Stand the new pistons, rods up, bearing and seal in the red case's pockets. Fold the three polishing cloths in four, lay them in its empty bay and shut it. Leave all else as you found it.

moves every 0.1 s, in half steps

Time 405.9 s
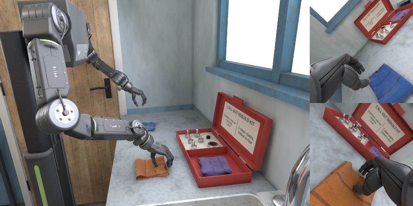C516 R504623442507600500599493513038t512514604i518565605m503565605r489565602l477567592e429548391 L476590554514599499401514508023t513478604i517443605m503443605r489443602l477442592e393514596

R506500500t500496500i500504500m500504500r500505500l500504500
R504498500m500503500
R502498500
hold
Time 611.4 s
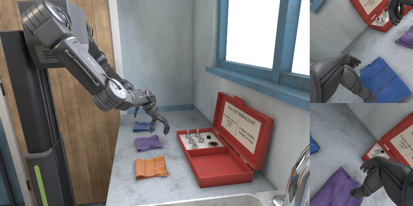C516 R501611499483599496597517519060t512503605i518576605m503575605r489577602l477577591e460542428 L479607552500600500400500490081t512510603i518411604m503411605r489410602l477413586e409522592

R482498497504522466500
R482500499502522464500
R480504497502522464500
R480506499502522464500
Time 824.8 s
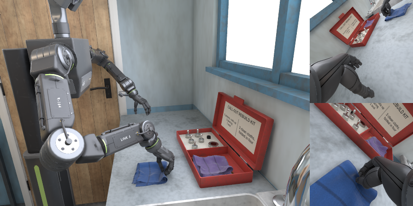C516 R506623431488599499599512512000t514534604i517549604m506545607r490541602l477542592e438564373 L477603552505600497413506549072t513503604i517418605m504418605r490418602l476418589e408519605

R510490499500494506500
R512488499500496506500
R514488499498496508500
R518486499498498508500
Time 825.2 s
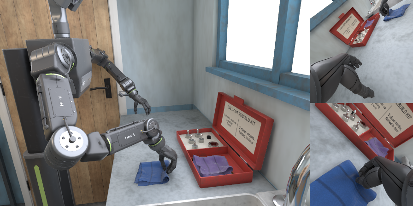C516 R508621431484599498598516515000t514534604i517549604m506545607r490541602l477542592e440563373 L477603552505600497413506549072t513503604i517418605m504418605r490418602l476418589e408519605

R520484499498498508500
R520484499498498508500
R520484499498498508500
R520484499498498508500
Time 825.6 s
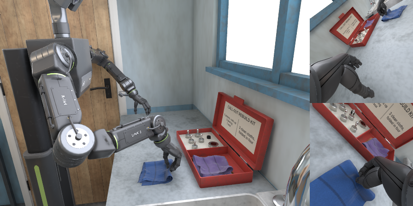C516 R512619431479598497596521516000t514534604i517549604m506545607r490541602l477542592e445563375 L477603552505600497413506549072t513503604i517418605m504418605r490418602l476418589e408519605

R518484499498498508500
R518484501498498508500
R518484501498498508500
R520484501500498508500
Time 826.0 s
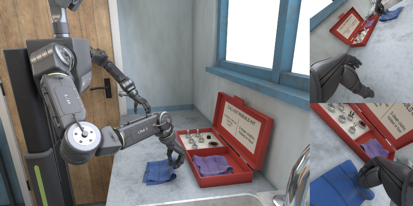C516 R515616431475597496595525517000t514534604i517549604m506545607r490541602l477542592e449562377 L477603552505600497413506549072t513503604i517418605m504418605r490418602l476418589e408519605

R520484497498498506500e526486507
R520484499e528482503
R518484499498500504500e528480501
R518482499e526482501
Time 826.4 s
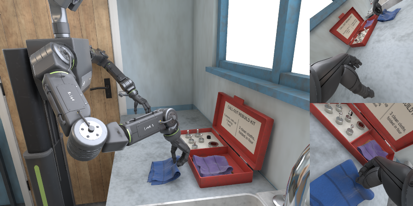C516 R519614431472596495594529517000t514534604i517549604m506545607r490541602l477542592e453559377 L477603552505600497413506549072t513503604i517418605m504418605r490418602l476418589e408519605

R518482499500500504500e524482503
R518482497e524482503
R518484499500500502500e524482503
R518484499500500502500e524482503
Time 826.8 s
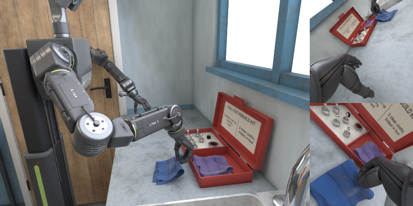C516 R522611431470595495594530517000t514534604i517549604m506545607r490541602l477542592e457556378 L477603552505600497413506549072t513503604i517418605m504418605r490418602l476418589e408519605

R518484499e524482505
R518484499500500504500e522482505
R516484499e522482505
R514486499e520484505
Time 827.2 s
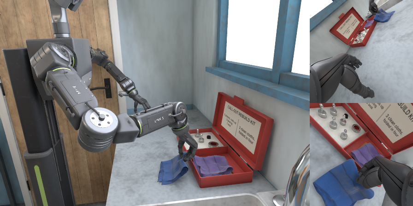C516 R525608431468595495593532517000t514534604i517549604m506545607r490541602l477542592e461553378 L477603552505600497413506549072t513503604i517418605m504418605r490418602l476418589e408519605

hold
R502496498
hold
hold
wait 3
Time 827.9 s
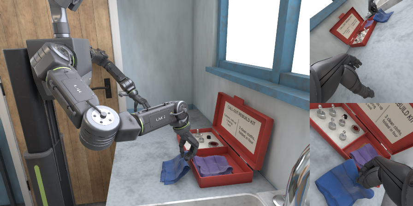C516 R526608431468595495593532517000t514534604i517549604m506545607r490541602l477542592e462552378 L477603552505600497413506549072t513503604i517418605m504418605r490418602l476418589e408519605

R504496500498498500500
R510494499e512490503
R514492499500496498500e516484503
R516492499500496498500e516482501
